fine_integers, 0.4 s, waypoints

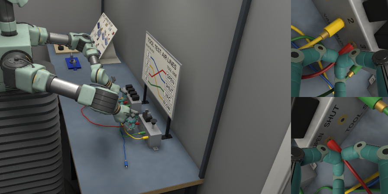R 559 -188 50, 69 5 -72, -72 -4 -69, 3, tips 0 -6 128, 11 5 132, -10 4 133. L 557 21 50, 61 2 -80, 80 2 61, 1, tips 0 3 129, 10 -4 134, -10 -5 134. Base. Camera 103 -1358 974, 34 79 -52, 94 -34 9
55885,-18761,5000,-18181,17059,-6762,281,0,-588,12804,1080,514,13185,-972,360,13279,55732,2069,5005,18232,18766,6309,102,0,344,12870,1039,-426,13388,-987,-452,13362,0,0,0

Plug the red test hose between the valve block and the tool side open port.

57144,-18785,5114,-18140,17008,-6854,0,0,-31,12480,-612,-318,11855,823,-480,11762,56987,2211,5041,18090,18791,6477,226,0,-321,12365,-1061,587,11583,1059,623,11643,-12,1,-1
